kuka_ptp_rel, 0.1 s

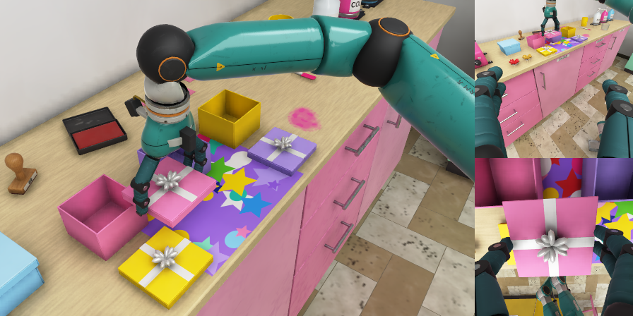R joints 94 98 -62 83 -84 91 -35, 512 -526 111, 8 -8 -99, -70 -71 0, 102, tips 0 -62 146, 12 57 147, -12 57 147. L joints 55 41 14 123 -74 83 -115, 427 102 223, 9 -96 -27, -99 -7 -7, 126, tips 0 75 145, 12 -74 147, -12 -74 147. Torso joints 395. Camera 482 -20 584, -12 -75 -65, -99 16 0

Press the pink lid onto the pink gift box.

R: PTP_REL {A1 1.84, A2 -4.28, A3 0.07, A4 -6.49, A5 -2.28, A6 1.32, A7 -2.46}
R: GRIP(86.8)
R: SET_thumb({thumb_x 0.0, thumb_y -1.1, thumb_z 0.9})
R: SET_index({index_x 0.0, index_y 2.8, index_z 0.0})
R: SET_middle({middle_x 0.0, middle_y 2.8, middle_z 0.0})
L: PTP_REL {A1 -0.01, A2 0.01, A3 0.02, A4 0.06, A5 0.01, A6 -0.01, A7 0.03}
